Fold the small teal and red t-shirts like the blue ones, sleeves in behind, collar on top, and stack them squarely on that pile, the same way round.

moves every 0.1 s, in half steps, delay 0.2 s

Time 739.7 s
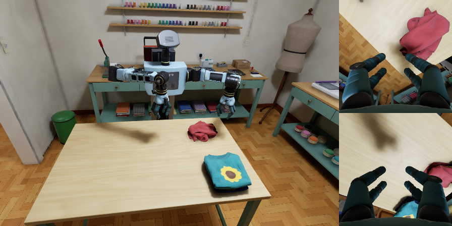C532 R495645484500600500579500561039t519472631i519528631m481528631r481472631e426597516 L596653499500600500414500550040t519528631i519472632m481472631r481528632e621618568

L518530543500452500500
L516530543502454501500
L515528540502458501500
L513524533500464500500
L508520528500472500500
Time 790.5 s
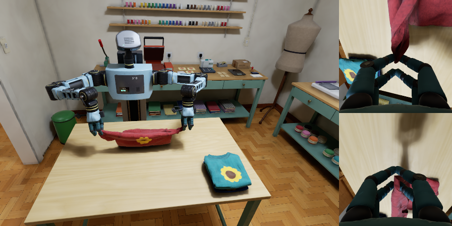C532 R411661450510598485487516598000t519496631i519505632m481508630r481493630e341621498 L534660466503598478487522597000t519509628i519494628m481495628r481505628e560617549

R509568423 L511568424502500501500
R509568425497500503500 L509568423503500499500
R509568425497500503500 L509568425503500499500
R510566430497500503500 L508566429
R507560437497500503500 L507558437502500501500
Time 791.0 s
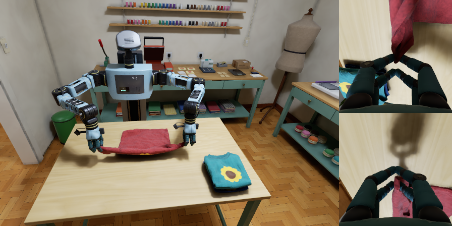C532 R413676433508599486488514598000t519496631i519505632m481508630r481493630e352626493 L537675449502598482487518598000t519509628i519494628m481495628r481505628e553620534

R506550447497500503500 L506548447
R504534461 L504534461
R501522475 L503522476
R502512488 L502510488
hold
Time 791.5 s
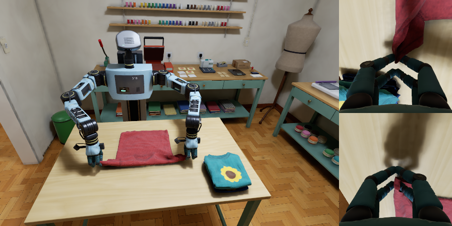C532 R414688420505599486487515598000t519496631i519505632m481508630r481493630e365631489 L538687436502599485487515598000t519509628i519494628m481495628r481505628e543625521

L498500499
hold
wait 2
R499504504 L500504506
R498510508 L501512509e499500497
R498514508 L501516509
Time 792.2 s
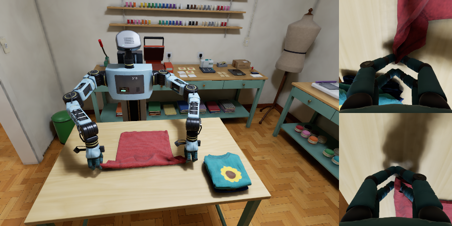C532 R415690418505599485487516598000t519496631i519505632m481508630r481493630e367631489 L539689434502599484487516598000t519509628i519494628m481495628r481505628e541626520

R498512508t500527482i500460466r500535473 L500514508
Rt500520487i500468476m500472482r500528481
Rt500505496i500489492m500489495r500511495 L499500504t500480490i500529480m500527481r500472481
R497498503t500494500i500505499m500502501r500497501 Lt500483492i500525484m500524485r500476485
R497496503t500493500i500507499m500504501r500495501 L499494502t500485493i500523486m500522487r500478486
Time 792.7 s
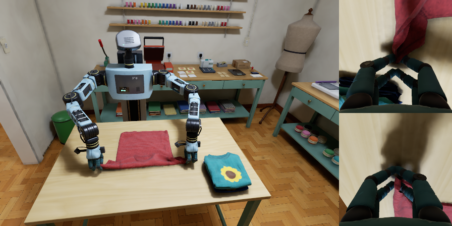C532 R415692419505599485487516598000t519496631i519505632m481508630r481493630e366632489 L539692435502599484487516598000t519509628i519494628m481495628r481505628e542626520

R497494503t500492501i500508500m500507502r500492501 L499494504t500489496i500517491m500515492r500484492
R499494502t500494500i500507500m500507501r500493500 L499494504t500499500i500502499m500501499r500499499
R499494502t500495500i500506500r500495500 L499494504t500506502i500492502m500491502r500510502
R499494502t500495500i500506500m500505500r500496500 L499494502t500509502i500488502m500488502r500513502
Ri500504500 L497494501t500510502i500487502m500489502r500511502
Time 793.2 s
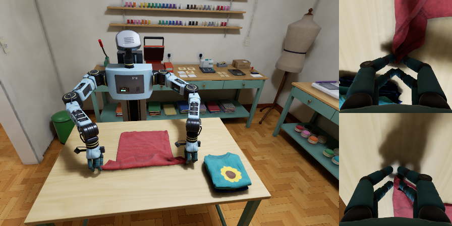C532 R414691419505599485487516598009t519487631i519512631m481514631r481486631e366632489 L539691435502599484487516598000t519509629i519493629m481494628r481505629e542626520

R499494504t500496500i500505500m500504500r500496500 L497494501t500507501m500491501r500509501
R499494504i500503500 L497494503m500495501r500505501
R499494504 L499492504t500501500i500498500
R496490501 L499488504500502500500
R494484500499498502500 L501482503
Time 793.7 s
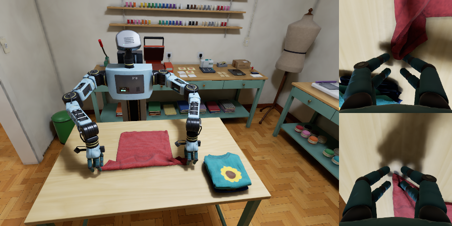C532 R414691419505599485487516598022t519481631i519519631m481519631r481481631e366632489 L539691435502599484487516598024t519520631i519480631m481481630r481519631e542626520

R489472501501498503500 L501472503503504499500
R489460503501496504500 L501460503503504499500
R491450503503496505500 L499450504504506499500
R496446505503494505500e510468495 L498444506504506499500
R505442512505490504500 L491440510506510500500
